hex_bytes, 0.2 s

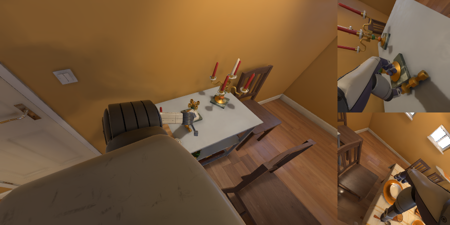R 557 280 -260, 0 100 0, 92 0 40, 96, tips 15 -12 123, 21 106 124, 4 106 125, -13 107 122, -28 104 102. L 153 718 529, -23 89 40, -86 1 -51, 41, tips 15 -20 124, 23 -76 125, 6 -76 125, -10 -40 66, -21 -39 59. Base. Head 66 50. Camera 1601, 0 77 64, 100 0 0

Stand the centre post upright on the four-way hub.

8008008008008008000008008008008008008008008008008008008008008008008A483F8DD8097D584491B8018047FB7FF7FE8068007FD80580A8018067FC80A806800800800800800
